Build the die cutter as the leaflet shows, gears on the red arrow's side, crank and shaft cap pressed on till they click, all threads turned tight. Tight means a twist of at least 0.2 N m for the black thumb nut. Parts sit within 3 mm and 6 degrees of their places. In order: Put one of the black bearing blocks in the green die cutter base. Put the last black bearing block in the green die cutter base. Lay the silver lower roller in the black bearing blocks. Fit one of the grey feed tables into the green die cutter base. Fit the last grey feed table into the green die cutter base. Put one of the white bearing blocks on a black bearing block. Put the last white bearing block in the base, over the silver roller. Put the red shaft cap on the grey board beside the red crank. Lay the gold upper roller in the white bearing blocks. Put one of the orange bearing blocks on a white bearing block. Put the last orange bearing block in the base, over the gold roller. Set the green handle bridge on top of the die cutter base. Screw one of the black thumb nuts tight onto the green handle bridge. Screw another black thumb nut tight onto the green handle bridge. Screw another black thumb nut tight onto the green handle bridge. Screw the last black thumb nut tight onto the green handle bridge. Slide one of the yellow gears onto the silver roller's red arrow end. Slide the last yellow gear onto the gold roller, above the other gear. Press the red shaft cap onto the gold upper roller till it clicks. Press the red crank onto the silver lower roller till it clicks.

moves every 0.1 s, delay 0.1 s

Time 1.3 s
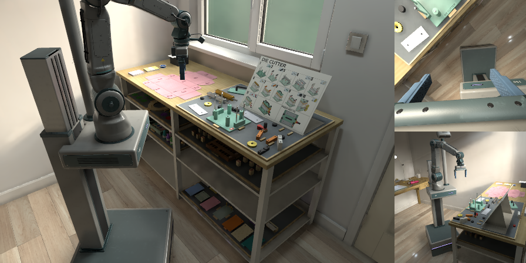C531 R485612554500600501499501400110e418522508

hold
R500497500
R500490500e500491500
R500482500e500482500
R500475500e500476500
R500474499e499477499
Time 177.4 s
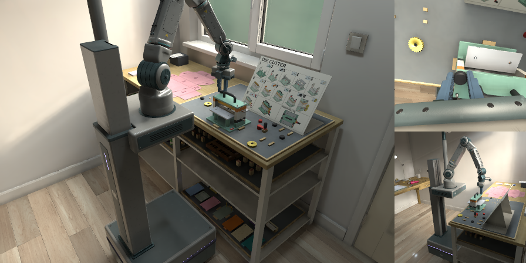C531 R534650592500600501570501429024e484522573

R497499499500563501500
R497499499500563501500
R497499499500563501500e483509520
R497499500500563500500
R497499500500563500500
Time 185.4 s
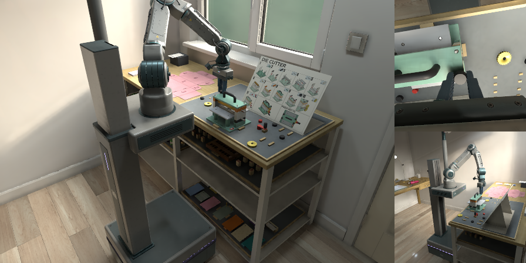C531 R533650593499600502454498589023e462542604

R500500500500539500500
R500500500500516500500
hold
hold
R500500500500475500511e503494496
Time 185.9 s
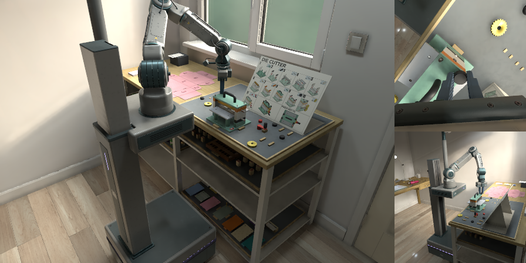C531 R533650593499600502509498600023e459548609

R500500500500450500500
R500499499500437500500
R500499499500436500500
R500500500500436500500e513480481
R500500500500436500500
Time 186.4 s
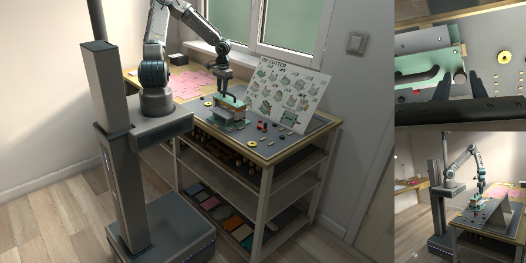C531 R533650593499600502437498578034e463540603

R500500500500436500500
R500499499500436501500e516482479
R500499500500437501500
R500500500500437500500
R500500500501436500500e516486480
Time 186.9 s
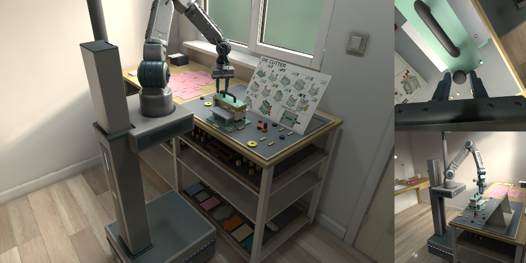C531 R533650593499600501402499478034e470531592

R500500499501436501500
R500500500500436501500
R500500500500437500500
R500499500500437500500
R500500500500436500500e513493483
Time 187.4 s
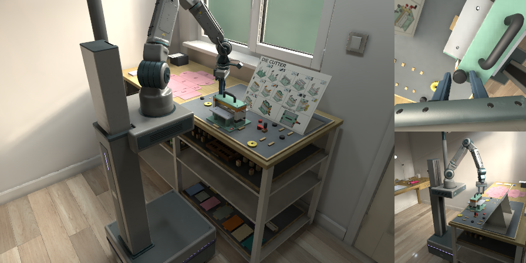C531 R533650592499600501477501403034e478525582

R500500500500436500500
R500500500501437500500
R500499499500437501500
R501500499500437501500e512497487
R500500500500436500500
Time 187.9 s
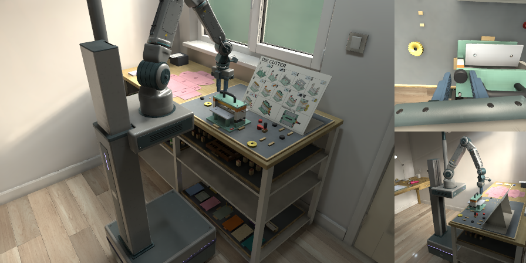C531 R533650592500600501570501428034e485522572

R500500501500436500500
R500500500500436500500
R501500500501437500500
R500500500501437501500
R500499500500437500500e510500488
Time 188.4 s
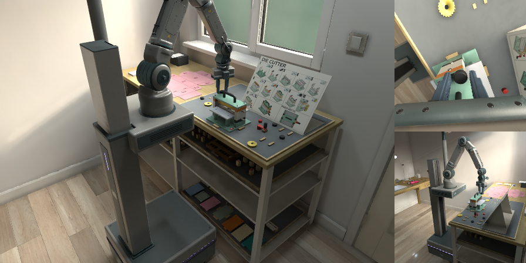C531 R534650592500600501591500542034e490521565

R500500500500436500500
R499500500500436500500
R500500499500437500500
R500500500500445500466e509501490
R500500500500486500500
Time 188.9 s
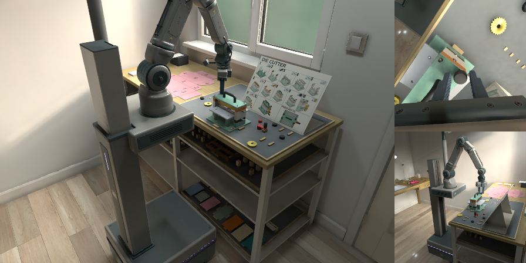C531 R534650592500600500502500600034e496520558

R500500500500532500500
R500500500500558500500
R500500500500564500500
R500500500500564500500
R500500499500564500500e487500516
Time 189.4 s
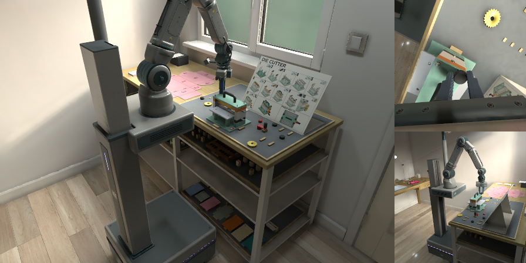C531 R534650592500600500543500590024e494520560

R500500499500564500500
R499500499500564500500
R499500499499564500500
R499500499499563500500
R499500499499563500500
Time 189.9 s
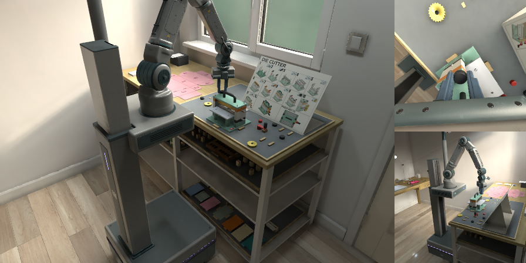C531 R534650592499600501600501500024e488521568

R499500499499564500500
R499500499499564500500
R499500499499564500500e484506518
R498500499499563500500
R498500499499563500500
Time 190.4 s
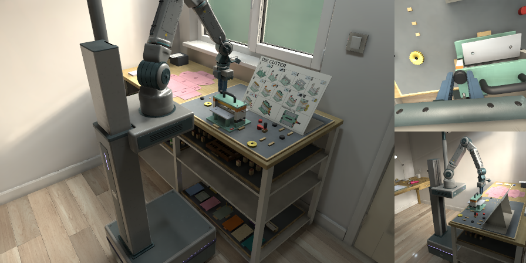C531 R534650592499600502544502410024e482523576

R498500499499564500500
R498500499499564500500
R498500499499564500500e482511523
R498500499499563500500
R499500500499563500500
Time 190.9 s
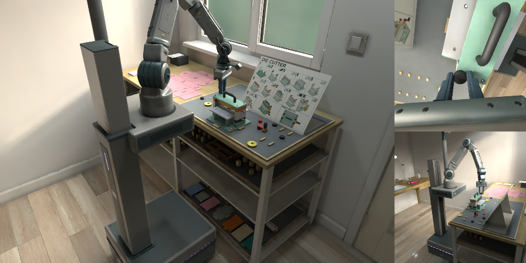C531 R534650592500600502448501414024e475527585

R499500500499564500500
R499500500500564500500
R499500500500564500500e483519523
R499500500500563500500
R499500500500564500500
